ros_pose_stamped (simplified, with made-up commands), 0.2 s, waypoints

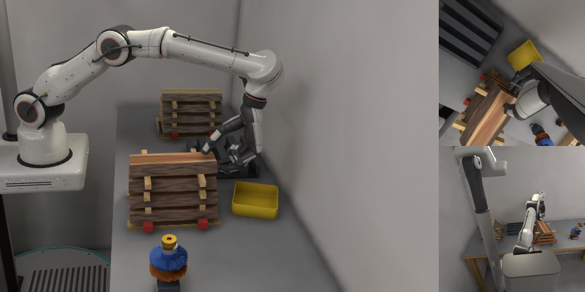R 567 -277 172, -77 4 -64, 64 -2 -77, 40, tips 21 36 177, 33 98 178, 9 98 178, -14 58 92, -31 56 84. Base. Camera 315 -1337 741, 22 87 -44, 98 -20 8
pose: {position: {x: 0.5673, y: -0.2766, z: 0.1715}, orientation: {x: -0.653, y: -0.626, z: 0.290, w: 0.311}}
gripper: {position: 0.0405}
thumb: {thumb_x: 0.0212, thumb_y: 0.0358, thumb_z: 0.1767}
index: {index_x: 0.0334, index_y: 0.0975, index_z: 0.1777}
middle: {middle_x: 0.0095, middle_y: 0.0977, middle_z: 0.1777}
ring: {ring_x: -0.0144, ring_y: 0.0578, ring_z: 0.0924}
little: {little_x: -0.0306, little_y: 0.0559, little_z: 0.0836}
base: {forward: 0.0000, left: 0.0000, turn_left: 0.000}

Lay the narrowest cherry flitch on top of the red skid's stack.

pose: {position: {x: 0.5734, y: -0.2761, z: 0.1715}, orientation: {x: -0.653, y: -0.626, z: 0.290, w: 0.311}}
gripper: {position: 0.0400}
thumb: {thumb_x: 0.0210, thumb_y: 0.0360, thumb_z: 0.1768}
index: {index_x: 0.0341, index_y: 0.0969, index_z: 0.1785}
middle: {middle_x: 0.0095, middle_y: 0.0971, middle_z: 0.1775}
ring: {ring_x: -0.0145, ring_y: 0.0578, ring_z: 0.0936}
little: {little_x: -0.0304, little_y: 0.0559, little_z: 0.0844}
base: {forward: -0.0001, left: -0.0002, turn_left: 0.000}
